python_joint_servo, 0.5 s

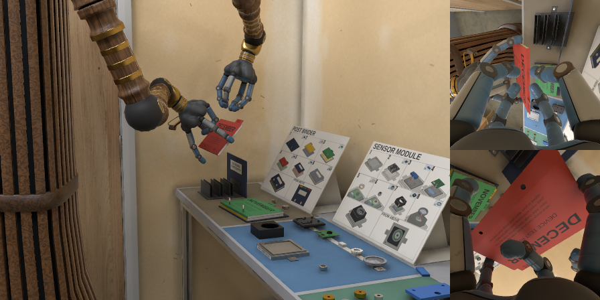R joints -13 22 -74 96 -27 -84 69, 468 319 255, 74 24 -62, 59 21 78, 65, tips 0 -110 179, 116 -1 175, 0 -25 114, -116 -1 175. L joints -29 89 112 106 -102 -81 168, 507 397 363, -36 -12 -93, 42 87 -27, 32, tips 0 25 179, 26 0 179, 0 -26 179, -26 0 178. Torso joints 683. Base. Camera 419 -1686 525, 3 99 -16, 100 -3 0
right.servo_j([-0.224, 0.377, -1.295, 1.678, -0.478, -1.459, 1.207])
right.gripper.move(0.065)
right.move_thumb(0.000, -0.110, 0.179)
right.move_index(0.116, -0.001, 0.175)
right.move_middle(0.000, -0.025, 0.114)
right.move_ring(-0.116, -0.001, 0.175)
left.servo_j([-0.506, 1.552, 1.950, 1.858, -1.777, -1.414, 2.932])
left.gripper.move(0.032)
left.move_thumb(0.000, 0.025, 0.179)
left.move_index(0.026, 0.000, 0.179)
left.move_middle(0.000, -0.026, 0.179)
left.move_ring(-0.026, 0.000, 0.178)
torso.move(0.683)
base.move(0.000, 0.000, 0.000)

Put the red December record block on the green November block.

right.servo_j([-0.065, 0.430, -1.141, 1.573, 0.102, -1.505, 0.850])
right.move_index(0.103, 0.000, 0.180)
right.move_ring(-0.103, 0.000, 0.180)
left.servo_j([-0.424, 1.439, 2.086, 1.861, -1.335, -1.153, 2.709])
left.move_index(0.025, 0.000, 0.179)
left.move_middle(0.000, -0.025, 0.179)
